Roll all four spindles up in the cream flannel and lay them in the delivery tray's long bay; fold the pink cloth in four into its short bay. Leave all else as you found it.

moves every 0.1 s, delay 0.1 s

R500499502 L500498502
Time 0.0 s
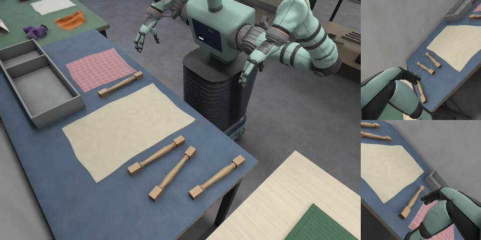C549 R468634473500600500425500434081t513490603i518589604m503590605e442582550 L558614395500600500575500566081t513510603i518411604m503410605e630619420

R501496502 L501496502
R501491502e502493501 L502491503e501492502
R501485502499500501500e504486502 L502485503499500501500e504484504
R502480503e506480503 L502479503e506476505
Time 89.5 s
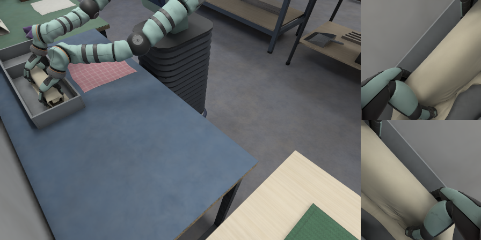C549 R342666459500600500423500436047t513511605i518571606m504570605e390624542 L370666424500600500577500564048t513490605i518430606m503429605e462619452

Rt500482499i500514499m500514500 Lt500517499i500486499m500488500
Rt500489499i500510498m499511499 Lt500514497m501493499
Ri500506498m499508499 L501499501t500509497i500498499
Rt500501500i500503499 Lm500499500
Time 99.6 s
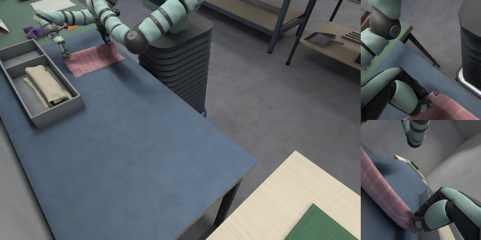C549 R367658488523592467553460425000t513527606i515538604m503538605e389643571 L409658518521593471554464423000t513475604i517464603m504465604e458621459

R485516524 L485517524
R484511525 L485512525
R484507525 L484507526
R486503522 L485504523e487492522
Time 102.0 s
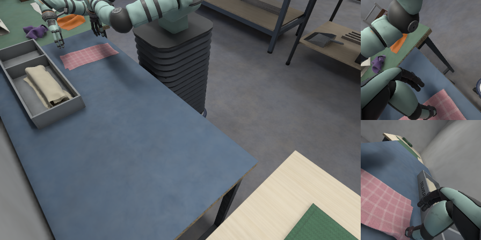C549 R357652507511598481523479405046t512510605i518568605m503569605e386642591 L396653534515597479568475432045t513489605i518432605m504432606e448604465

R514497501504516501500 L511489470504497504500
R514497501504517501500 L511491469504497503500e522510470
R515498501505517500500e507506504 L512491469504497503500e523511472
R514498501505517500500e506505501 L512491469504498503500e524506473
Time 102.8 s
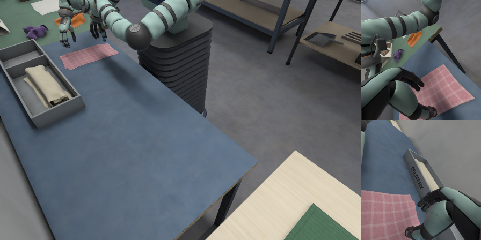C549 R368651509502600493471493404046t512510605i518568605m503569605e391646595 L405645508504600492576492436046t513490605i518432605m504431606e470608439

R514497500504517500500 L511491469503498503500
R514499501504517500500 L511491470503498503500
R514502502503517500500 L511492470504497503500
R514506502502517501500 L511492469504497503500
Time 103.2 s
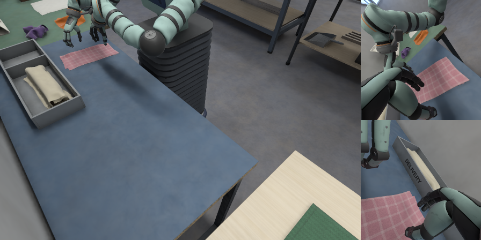C549 R374651509500600498447499415046t512510605i518568605m503569605e392648592 L410641494499600498579499439046t513490605i518432605m504431606e483608430

R514510503501518501500 L511491470504498503500
R514511503499518501500e520515493 L511492473503498503500
R513511503499517501500 L509493477502498503500
R511509503500514500500 L507494483502499502500
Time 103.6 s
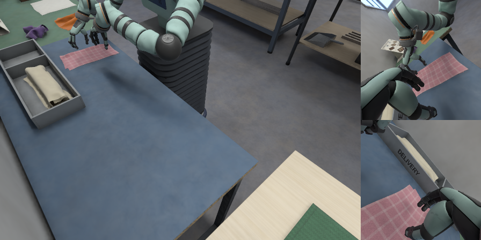C549 R380656510499600498426498433046t512510605i518568605m503569605e400654589 L414638481494600503581507442046t513490605i518432605m504431606e496608425

R507506502500509500500 L504496489502499501500
R504503502500505501500 L502498494
hold
R501499501
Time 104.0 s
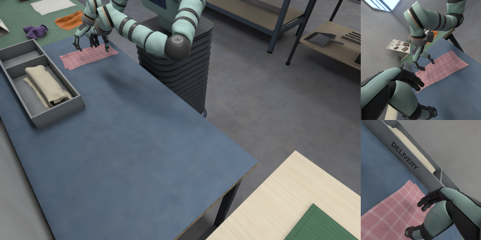C549 R382659511498600499418497442046t512510605i518568605m503569605e404656588 L416637476493600506582509443046t513490605i518432605m504431606e500607425

hold
hold
R501505501500501500500
R502512502500502500500
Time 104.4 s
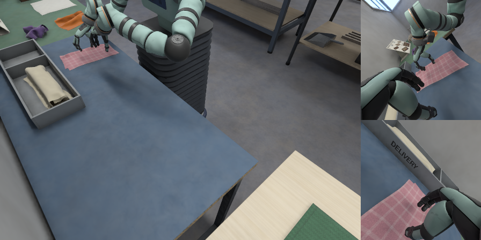C549 R382659511498600499418497443046t512510605i518568605m503569605e404656588 L415637477493600505582509443046t513490605i518432605m504431606e499607425

R502515503500502500500
R501515503
R501513502
R501510501
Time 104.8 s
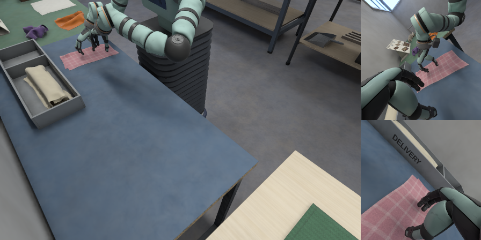C549 R383666512498600499417498444046t512510605i518568605m503569605e405656593 L415637477493600505582509443046t513490605i518432605m504431606e499607425

R501505501
hold
R500501501t501506500i500495500m500495500
R500501501499501500500
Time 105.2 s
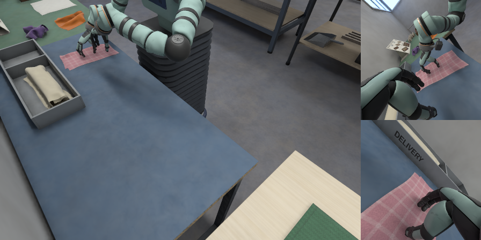C549 R383668512498600499417498444045t512511604i518568605m503569605e405656593 L416637477493600505582509443046t513490605i518432605m504431606e499607425

Ri500495500m500495500
Ri500495500m500495500
Rt500505500i500495500m500495500
Ri500495500m500495500
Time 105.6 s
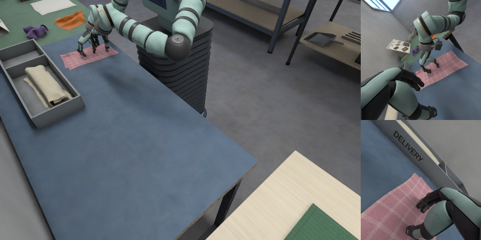C549 R383668512498600498417498445036t512513604i518562605m503562605e405656593 L416637477493600505582509443046t513490605i518432605m504431606e499607425

Ri500495500m500495500
Rt501505500i500495500m500495500
Rt501505500i500495500m500495500
Rt501506500i500494500m500495500
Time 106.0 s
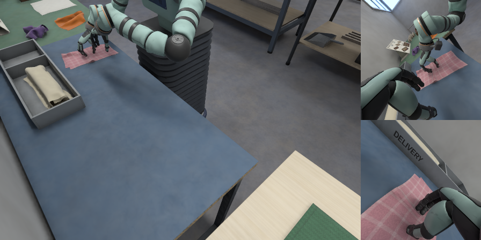C549 R383668512498600498416498445029t512515605i518556606m503557605e405656593 L416637477493600505582509443046t513490605i518432605m504431606e499607425

Ri500494500m500494500
Rt500506500i500494500m500494500
Rt500506500i500494500m500494500
Rt500507500i500493500m500494500
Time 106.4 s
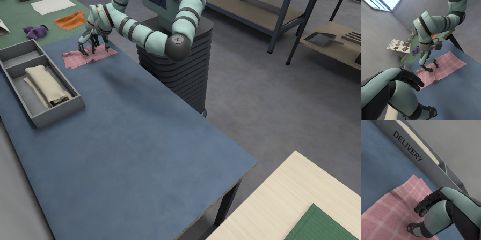C549 R383668512498600498416498445020t512518605i518550606m503550606e405656593 L416637477493600505582509443046t513490605i518432605m504431606e499607425

Rt500508500i500493500m500494500
Rt501508500i500493499m500494500
Rt501508500i500492498m500494500
Rt500508499m500494499
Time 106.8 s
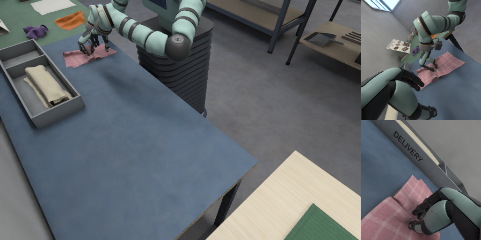C549 R383668512498600498416497445007t512524605i518542606m503544606e405656593 L416637477493600505582509443046t513490605i518432605m504431606e499607425

Rt500505499i500498499m500498499
Rt501511497i499495498m500496498
Rt501516495i498492496m501495497
Rt502519494i498489495m501493497
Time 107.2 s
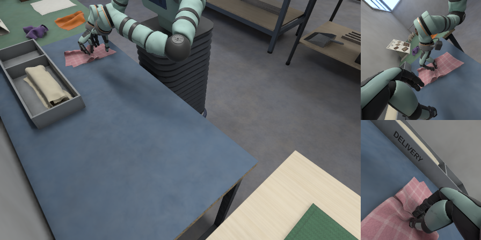C549 R383668512498600498417497445001t512526605i518539605m503541605e405656593 L416637477493600505582509443046t513490605i518432605m504431606e499607425

R500497501m501494497
R500490501
R500484501
R501481501e499499490
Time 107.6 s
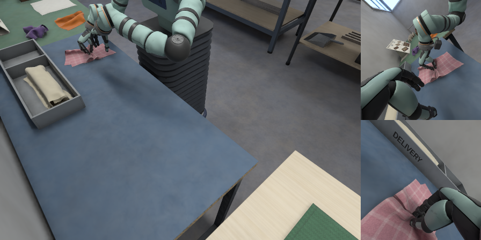C549 R383665512498600498416498445000t513527605i518539604m504541606e405657591 L415637477493600505582509443046t513490605i518432605m504431606e499607425

R502485500t502518494
R501492500
hold
R500499501
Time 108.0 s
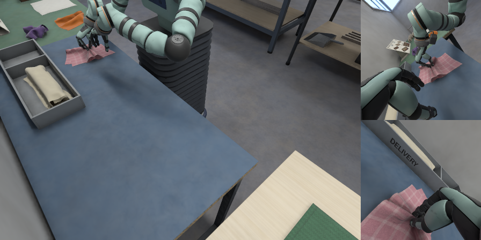C549 R383661512498600498417497445000t513527605i518539604m504541606e405656589 L416637477493600505582509443046t513490605i518432605m504431606e499607425

hold
hold
hold
R499490502
R497480503
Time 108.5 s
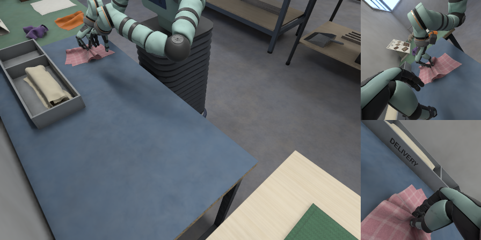C549 R382659512498600498416497445000t513527605i518539604m504541606e405657588 L415637477493600505582509443046t513490605i518432605m504431606e499607425

R493467503
R486456505e500497466
R477455510500498501500 Le499504501
R468462514500497502500
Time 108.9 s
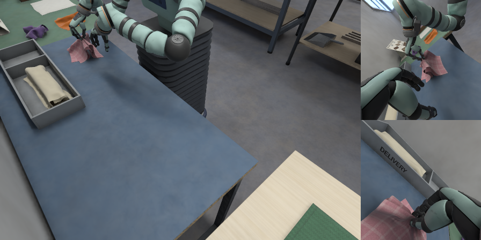C549 R376643515498600498417497444000t513527605i518539604m504541606e405655576 L416637477493600505582509443046t513490605i518432605m504431606e499608425

R459474517499496502500
R453484519499496503500
R450491516498496503500
R450494509497496504500
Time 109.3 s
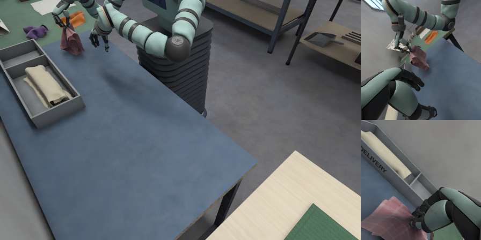C549 R355635521496600496421494439000t513527605i518539604m504541606e393649582 L415637477493600505582509443046t513490605i518432605m504431606e499608425

R453497496497497504500
R458501483498498504500
R461504474498500504500
R464507470498500503500
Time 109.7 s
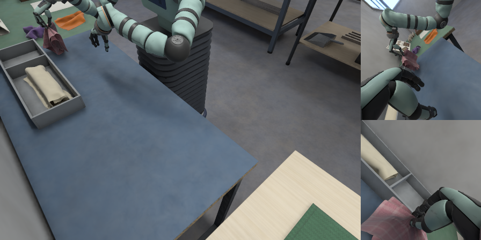C549 R335636515491599492423489437000t513527605i518539604m504541606e386642581 L415637477493600505582509443046t513490605i518432605m504431606e499608425

R466512470498500503500
R467517472498500503500
R468519472498500503500
R468520472498500503500
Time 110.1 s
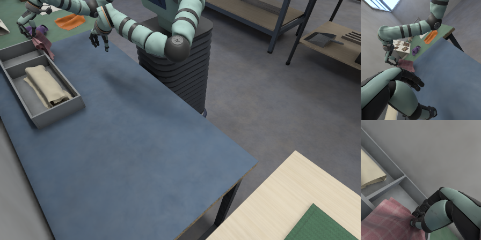C549 R318644501489599490424485437000t513527605i518539604m504541606e382636574 L415637477493600505582509443046t513490605i518432605m504431606e499608425

R470520473498500503500
R473520475498500503500
R478520479497500503500
R482520484497500503500
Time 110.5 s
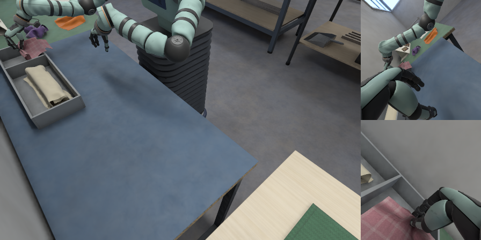C549 R307652492486598487424481437000t513527605i518539604m504540606e379629565 L415637477493600505582509443046t513490605i518432605m504431606e499608425

R487521488498500504500
R492522491
R495520493499500502500
R497515495498500502500
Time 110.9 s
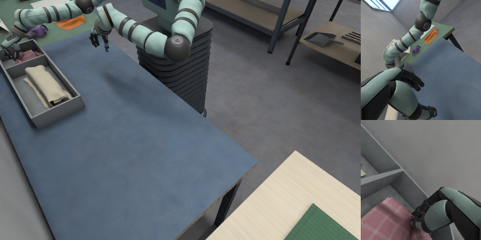C549 R301662487483597485425477438000t513527605i518539604m504540606e379625560 L415637477493600505582509443046t513490605i518432605m504431606e499608425

R499508498
hold
hold
hold
hold
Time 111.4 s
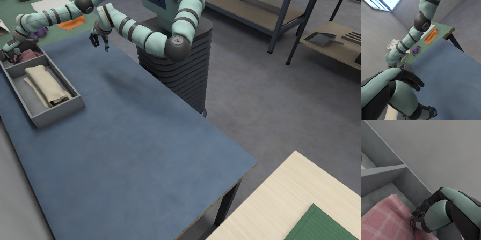C549 R301664486482597484425476438000t513527605i518539604m504540605e379625559 L415637477493600505582509443046t513490605i518432605m504431606e499608425

hold
Rt501513496i499496498m500499498
Rt500503499i500510502m500508500
Rt500497499i500515501m500514500
Rt500494500i500516501m500514500
R501498501i500511499
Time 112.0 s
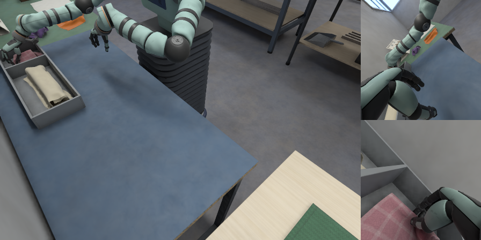C549 R301664486482597484425476438013t513526604i518551606m504552605e379625559 L415637477493600505582509443046t513490605i518432605m504431606e499608425

Ri500505499m500504500
Rt500499500i500501500
R502497501
R502490501
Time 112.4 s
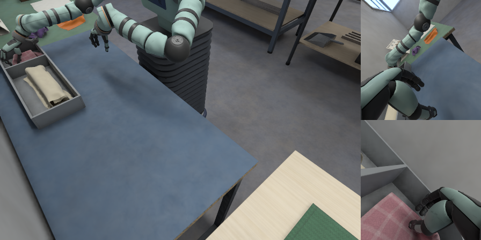C549 R301664486482597484425476438021t513523604i518556605m503556605e379625559 L415637477493600505582509443046t513490605i518432605m504431606e499608425

R502482502
R504471503
R506463505
R511457509501500499500
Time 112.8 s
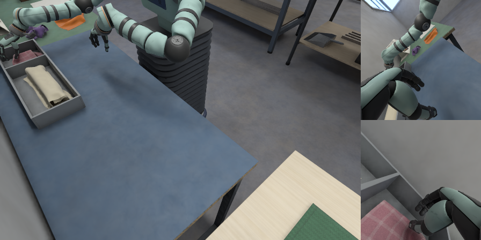C549 R302653487481597484425476438020t513523604i518556606m503556605e378625561 L415637477493600505582509443046t513490605i518432605m504431606e499608425

R517455514503500497500t500497500i500502500m500503500
R523458519505500494500t500492500i500508500m500508500
R528462522507500491500t500486500i500513500m500513500
R529465523508500491500t500487500i500513500m500512500
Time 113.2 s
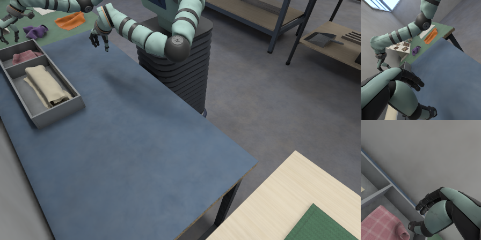C549 R311635495489599491424486437033t512517605i518562606m503563605e377626565 L415637477493600505582509443046t513490605i518432605m504431606e499608425

R527468522507500491500
R521476517506500492500t500496500
R514485511504500495500
R508492505
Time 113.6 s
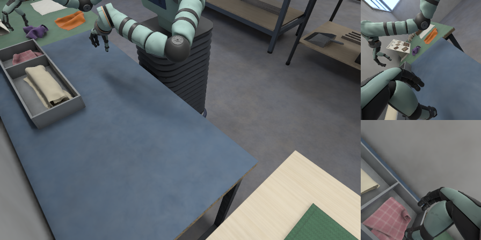C549 R320625503499600499423499436050t512508605i518571606m503570605e377624564 L415637477493600505582509443046t513490605i518432605m504431606e499608425

R503496502501500499500
hold
hold
R500502501500502500500t500503500i500498500m500497500
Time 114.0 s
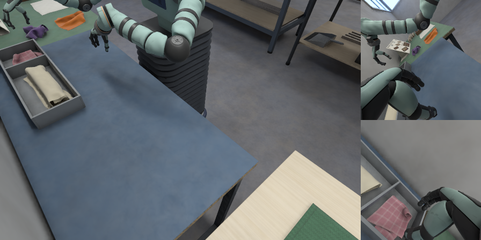C549 R321625503500600500423500436050t512508605i518571606m503570605e377624564 L415637477493600505582509443046t513490605i518432605m504431606e499608425

R498507501500505500500t500509500i500492500m500492500
R494515500500509500500t500502500i500498500m500498500
R491521500500513500500t501506500i500497500m500499500
R490524501500515500500t500501500i500497500m500498500
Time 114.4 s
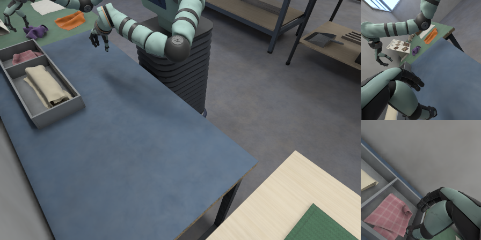C549 R318631503500600500415500447042t512513605i518567606m503566605e378626564 L415637477493600505582509443046t513490605i518432605m504431606e499608425

R490525501500516500500t500504500i500495500m500495500
R491525501500515501500t500504500i500494500
R492522501500514501500t500505500m500495500
R494516501500510500500t500506499i500495499m500498500
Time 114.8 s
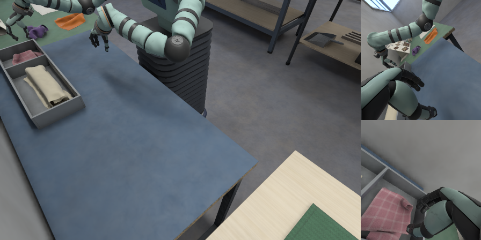C549 R313643503500600500405500468032t513517605i518561606m503561605e380628563 L415637477493600505582509443046t513490605i518432605m504431606e499608425

R496509501500506500500t500501500i500499500m500498500
R499503501t500501500
R501499501499501501500t500499500i500501500
R501498501
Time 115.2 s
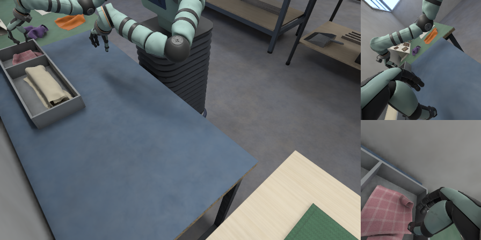C549 R312646503500600500403500474028t513519604i518560606m503560605e380629563 L415637477493600505582509443046t513490605i518432605m504431606e499608425

R501499501500500500500
hold
R502497500t500497500i500503500m500503500
R504494500500498500500t500491500i500509500m500509500
